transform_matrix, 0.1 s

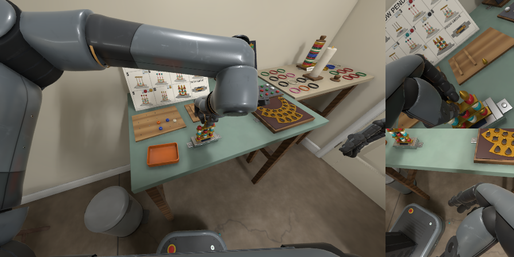R 265 -435 1015, -60 47 -65, 79 25 -56, 96, tips 17 -13 122, 29 106 123, 6 107 125, -18 107 121. L 458 -66 959, 10 3 -99, -95 -31 -11, 2, tips 16 -37 123, 24 -55 125, 6 -56 125, -14 -43 57. Base. Head -2 46. Camera 131 -3 1266, 69 -3 -72, -4 -100 0
right matrix: 0.099 0.791 -0.603 0.265 0.849 0.250 0.466 -0.435 0.520 -0.558 -0.647 1.015; gripper: 0.096; thumb: 0.017 -0.013 0.122; index: 0.029 0.106 0.123; middle: 0.006 0.107 0.125; ring: -0.018 0.107 0.121
left matrix: 0.310 -0.945 0.103 0.458 -0.951 -0.308 0.033 -0.066 0.000 -0.108 -0.994 0.959; gripper: 0.002; thumb: 0.016 -0.037 0.123; index: 0.024 -0.055 0.125; middle: 0.006 -0.056 0.125; ring: -0.014 -0.043 0.057
base: 0.000 0.000 0.000
head: -0.036 0.804

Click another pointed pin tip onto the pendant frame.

right matrix: 0.098 0.792 -0.603 0.265 0.849 0.250 0.466 -0.435 0.520 -0.558 -0.647 1.015
left matrix: 0.310 -0.945 0.103 0.458 -0.951 -0.308 0.033 -0.066 0.001 -0.109 -0.994 0.959; gripper: 0.006; thumb: 0.017 -0.035 0.124; index: 0.024 -0.057 0.125; middle: 0.006 -0.059 0.125; ring: -0.013 -0.043 0.057
